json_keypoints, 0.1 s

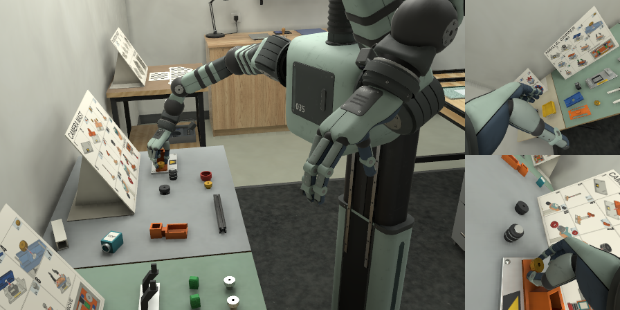R 292 -596 31, 0 0 -100, 92 39 0, 17, tips 14 20 104, 13 59 105, 5 38 58, -8 35 53. L 396 396 442, 0 0 -100, -100 0 0, 81, tips 13 10 103, 18 -89 104, 3 -89 105, -11 -90 102. Base. Camera 750 774 710, -43 -80 -42, -87 49 -3
{"right": {"points": [291.5, -596.1, 150.9, 275.2, -603.3, 30.9, 308.8, -589.1, 31.0], "thumb": [14.2, 19.5, 104.5], "index": [12.8, 59.2, 105.4], "middle": [5.2, 38.1, 57.9], "ring": [-8.4, 34.9, 52.5]}, "left": {"points": [396.6, 396.0, 562.0, 346.1, 396.0, 442.1, 446.7, 396.0, 441.9], "thumb": [12.6, 10.3, 103.3], "index": [17.7, -89.0, 104.3], "middle": [3.4, -89.5, 105.3], "ring": [-10.5, -90.1, 102.1]}, "base": [0.0, 0.0, 0.000]}

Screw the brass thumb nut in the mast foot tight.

{"right": {"points": [291.8, -596.0, 151.0, 277.1, -602.6, 30.9, 307.5, -589.7, 31.0], "thumb": [0.3, 23.5, 104.5], "index": [26.8, 55.2, 105.4], "middle": [5.1, 38.1, 57.1], "ring": [-8.3, 34.9, 51.8]}, "left": {"points": [396.9, 396.1, 561.9, 346.3, 396.0, 442.1, 446.9, 396.0, 441.8]}}
